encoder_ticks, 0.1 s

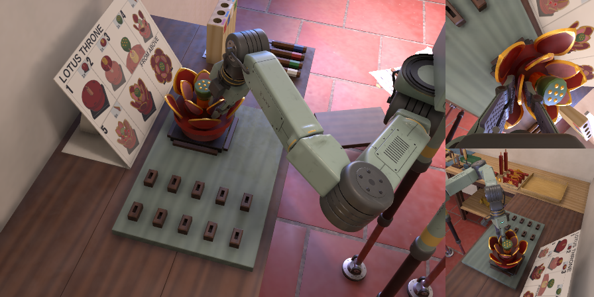R joints -74 100 73 122 77 79 76, 672 29 151, 27 -21 -94, 75 -56 34, 18. Torso joints 606. Base. Camera 486 835 971, 13 -63 -76, -97 -26 5
1201,3187,2880,3435,2921,2949,2916,18,606,0,0,2048

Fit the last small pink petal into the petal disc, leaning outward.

1198,3190,2872,3436,2914,2954,2916,18,606,0,0,2048
